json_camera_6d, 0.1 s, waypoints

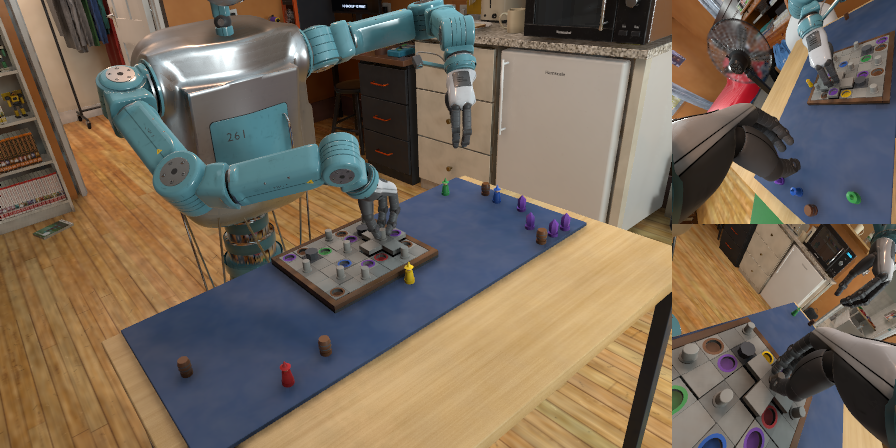R 89 11 1017, 13 86 50, 65 -45 61, 6, tips 15 35 124, 24 54 125, 6 57 125. L 259 -182 1103, 10 87 48, 1 -48 88, 22, tips 15 -29 124, 24 -65 125, 6 -65 125. Base. Camera 1341, -11 -87 -48
{"right": {"position": [0.089, 0.011, 1.017], "rotation": [-0.752, -0.240, 0.614, 0.646, -0.454, 0.614], "gripper": 0.006, "thumb": [0.015, 0.035, 0.124], "index": [0.024, 0.054, 0.125], "middle": [0.006, 0.057, 0.125]}, "left": {"position": [0.259, -0.182, 1.103], "rotation": [-0.995, 0.086, 0.058, 0.010, -0.480, 0.877], "gripper": 0.022, "thumb": [0.015, -0.029, 0.124], "index": [0.024, -0.065, 0.125], "middle": [0.006, -0.065, 0.125]}, "base": [0.000, 0.000, 0.000]}

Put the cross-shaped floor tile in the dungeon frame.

{"right": {"position": [0.090, 0.020, 1.022], "rotation": [-0.745, -0.247, 0.619, 0.655, -0.442, 0.612], "gripper": 0.000, "thumb": [0.016, 0.044, 0.120], "index": [0.023, 0.050, 0.123], "middle": [0.006, 0.051, 0.123]}, "left": {"position": [0.259, -0.182, 1.103], "rotation": [-0.995, 0.088, 0.057, 0.008, -0.478, 0.878], "gripper": 0.022, "thumb": [0.015, -0.029, 0.124], "index": [0.025, -0.066, 0.126], "middle": [0.006, -0.065, 0.125]}, "base": [0.000, 0.001, 0.001]}
